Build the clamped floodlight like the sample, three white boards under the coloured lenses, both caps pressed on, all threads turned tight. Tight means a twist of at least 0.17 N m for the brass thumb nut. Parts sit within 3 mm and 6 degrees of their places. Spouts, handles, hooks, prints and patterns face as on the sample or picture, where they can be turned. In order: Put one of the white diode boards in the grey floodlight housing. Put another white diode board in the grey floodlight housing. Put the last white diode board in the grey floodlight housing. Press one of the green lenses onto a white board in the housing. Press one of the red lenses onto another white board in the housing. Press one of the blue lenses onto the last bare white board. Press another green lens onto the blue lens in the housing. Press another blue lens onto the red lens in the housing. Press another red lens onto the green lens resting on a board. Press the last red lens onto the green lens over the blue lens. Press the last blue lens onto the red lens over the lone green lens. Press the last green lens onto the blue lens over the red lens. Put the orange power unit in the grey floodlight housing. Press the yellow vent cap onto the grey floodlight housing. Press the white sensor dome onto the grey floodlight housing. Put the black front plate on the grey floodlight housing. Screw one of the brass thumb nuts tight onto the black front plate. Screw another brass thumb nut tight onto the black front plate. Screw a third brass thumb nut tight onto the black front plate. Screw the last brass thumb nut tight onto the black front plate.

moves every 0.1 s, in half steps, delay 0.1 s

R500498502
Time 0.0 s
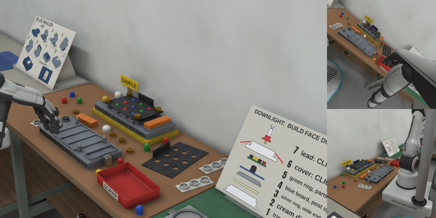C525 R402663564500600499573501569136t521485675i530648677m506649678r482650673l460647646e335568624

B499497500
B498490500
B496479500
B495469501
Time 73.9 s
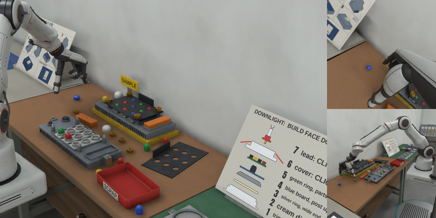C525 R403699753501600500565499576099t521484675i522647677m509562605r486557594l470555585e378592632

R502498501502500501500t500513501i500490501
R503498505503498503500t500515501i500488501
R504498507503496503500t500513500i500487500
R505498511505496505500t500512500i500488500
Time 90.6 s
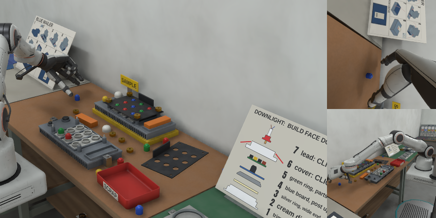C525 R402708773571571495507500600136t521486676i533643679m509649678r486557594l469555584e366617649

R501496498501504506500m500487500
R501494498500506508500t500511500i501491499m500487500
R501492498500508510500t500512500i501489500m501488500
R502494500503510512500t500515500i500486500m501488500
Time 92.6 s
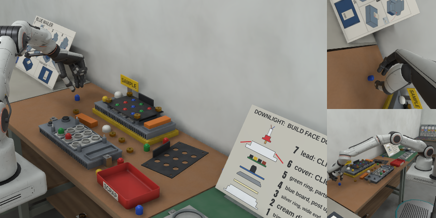C525 R404707773533593485542500591029t522541677i534592678m509592678r486557594l469555584e373620651

R505496497507510511500t500498500i500501500r500500501
R505496497507510511500r500500502
R505498497505510511500l500500501
R505496497507510511500
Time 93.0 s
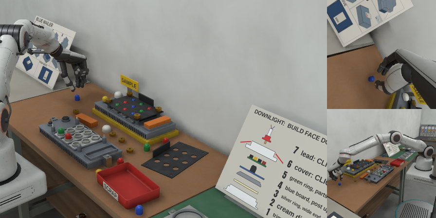C525 R404707774524596488549499587030t521541676i534592678m509593678r486557594l470555584e375618650

R503496497507510511500
R503496497507510511500
R505496497507510511500
R505498495506510509500
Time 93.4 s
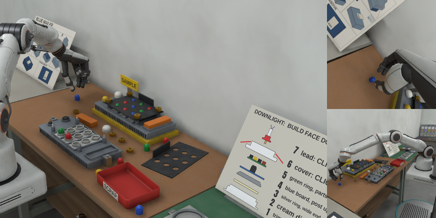C525 R405707774515598491555499583030t521541676i534593678m509593678r486557594l470555585e377617649

R505498495506510509500
R503498495509510510500
R503496497509510510500
R503498495508510508500
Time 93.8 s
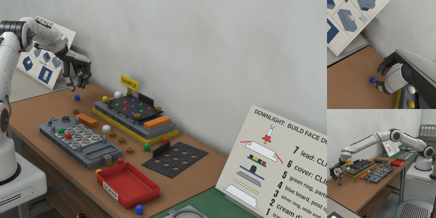C525 R405707773507600496562499579030t521541676i534593678m509593678r486557594l470555585e378615648

R503500495506510507500
R503500495506508507500
R501502498
R501504498
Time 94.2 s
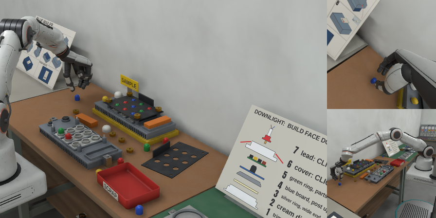C525 R406708773501600500567499575030t521541676i534593678m509593678r486557594l470555585e379613647

hold
hold
hold
R497508497
R495522495
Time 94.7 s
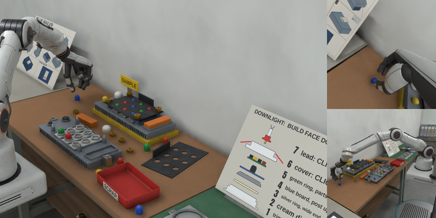C525 R406709774501600500567499575030t521541676i534593678m509593678r486557594l470555585e379613647

R495532495
R497532495
R499526494
R499518496t500502500i500498500m500498500
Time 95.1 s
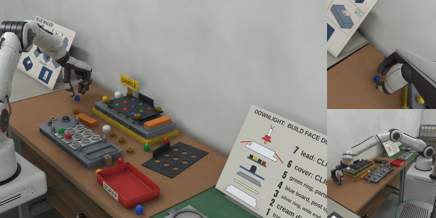C525 R405715773501600500567500575030t521541676i534593678m509593678r486557594l470555585e379615648

R500510498t500504500i500496500m500495500
R500504498t500504500i500496500
R500500498t500504500i500496500m500495500
Rt500503500i500496500m500495500
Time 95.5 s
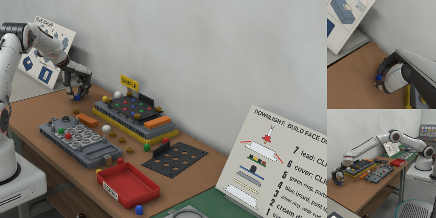C525 R405718773501600500567499575023t522544676i534589678m509589678r486557594l470555585e379617649

Rt500503500i500496500m500495500
Rt499500500i500496500m500499500
Rt500499500i500495500m500501500
Ri500495500
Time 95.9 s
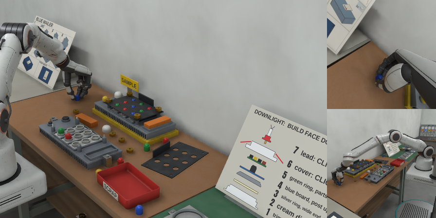C525 R405719773501600500567499575017t522546677i534585678m509585678r486557594l470555585e379617649

Rt500502500i500500499m500499500
Rt500507499i499500499m500497499r500500498l500500498
Rr500500496l501500496
Ri500498500m500497499r500500496
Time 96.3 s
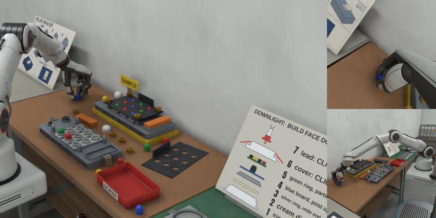C525 R405719773501600500567499575017t521546677i534584678m509585678r486557594l470555584e379617649

Rt500505498i500497499m500496498r500500496l501501496
R501488498t500506498r500500496l501501496
R501474496500502502500t500507498i499496499m500495498r500500496
R501452487500506502500r500501496l500501497
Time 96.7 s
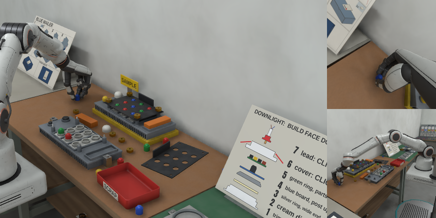C525 R405718773501600500567499575015t522547676i534583677m509585678r486557588l470556579e379616649

R502436473500510500500r500501496l500501497
R506432447500516498500r499501496l500501497
R512438423500520500500t500508498r499501496l500501497
R514452406500522500500t501509498i499496499m499495499
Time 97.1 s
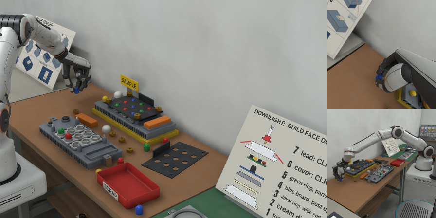C525 R405707767501600500572499569015t522547676i534583678m509585678r486558583l470557575e378607644

R516466395498522500500t501510498r500502498l500501498
R515480391496524501500m499494498l500501499
R517486393496526501500r500502499
R517492391496526499500r499502499
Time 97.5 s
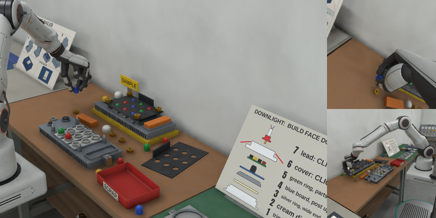C525 R409699746500600502583499556015t522547677i533583678m509584678r486559580l469559573e377590630

R516494389496526499500
R517498391498526499500
R517498391498528500500
R517500391496528501500
